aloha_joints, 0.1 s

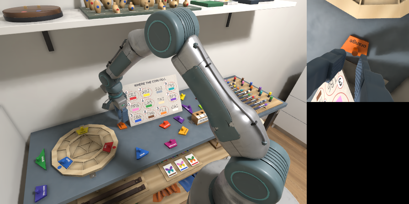R joints 0 40 93 -9 46 106, 629 -27 877, 1 -11 -99, 98 -17 3, 22. Torso joints 145. Base. Camera 68 364 1467, 53 -61 -59, -75 -66 1
[0.000, 0.707, 1.619, -0.152, 0.810, 1.850, 0.24, 0.145, 0.000, 0.000, 0.000]

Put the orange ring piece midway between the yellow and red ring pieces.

[0.001, 0.724, 1.620, -0.155, 0.793, 1.852, 0.24, 0.145, 0.000, 0.000, 0.000]
